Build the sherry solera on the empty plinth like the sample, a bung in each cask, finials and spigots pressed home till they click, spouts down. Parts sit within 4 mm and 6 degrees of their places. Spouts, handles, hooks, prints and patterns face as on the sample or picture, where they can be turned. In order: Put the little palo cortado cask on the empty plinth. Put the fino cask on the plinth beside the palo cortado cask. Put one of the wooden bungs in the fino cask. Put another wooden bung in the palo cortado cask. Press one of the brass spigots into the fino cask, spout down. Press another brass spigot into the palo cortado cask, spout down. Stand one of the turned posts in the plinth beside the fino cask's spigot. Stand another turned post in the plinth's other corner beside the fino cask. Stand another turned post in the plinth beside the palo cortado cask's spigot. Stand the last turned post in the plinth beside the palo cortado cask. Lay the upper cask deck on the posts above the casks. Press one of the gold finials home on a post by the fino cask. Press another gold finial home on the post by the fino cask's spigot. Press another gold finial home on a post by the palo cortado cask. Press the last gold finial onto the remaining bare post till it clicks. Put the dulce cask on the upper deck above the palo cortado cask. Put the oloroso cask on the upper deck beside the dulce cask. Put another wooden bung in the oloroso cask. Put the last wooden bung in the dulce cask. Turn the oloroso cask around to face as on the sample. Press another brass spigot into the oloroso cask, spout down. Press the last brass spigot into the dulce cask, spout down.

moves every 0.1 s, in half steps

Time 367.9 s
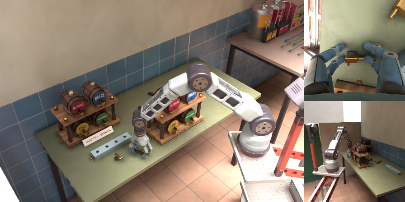C538 R488820548501600500413501550045t519470647i518530647m482533647r482467647e556693548

Rt500506498i500491498m500490498r500510498
Rt500509497i500487496m500484496r500516496
Rt500509498i500487497m500482496r500518496
Rt500505499i500492498m500483496r500517496
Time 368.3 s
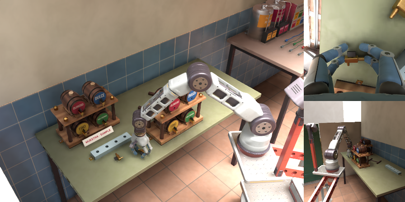C538 R488820548501600500413501550022t519479644i518517643m482532646r482468646e556693548

Rt500493502i500510503m500496500r500503500
Rr500504500
Rm500495500r500505500
R500500500500498500500t500498501m500494500r500506500
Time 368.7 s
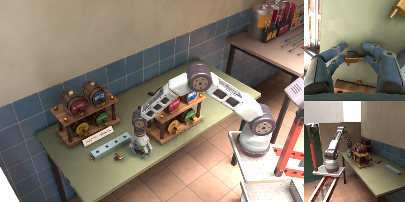C538 R488820548501600500413501550040t519472646i518528646m482533647r482467647e556693548

R497494501502494501500m500493500r500507500
R497486503503488503500m500492499
R493484501503480503500r500508499
R492486503504474506500m500491498r500509498
